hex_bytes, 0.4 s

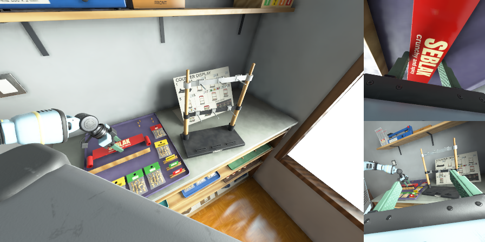R 459 291 95, -70 -18 69, 70 1 71, 101. L -330 556 425, 31 94 16, -46 0 89, 59. Base. Head 21 42. Camera 585, 0 67 74, 100 0 0

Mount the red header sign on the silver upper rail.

80080080080080080014F69580964D8008008008C3800800800800800
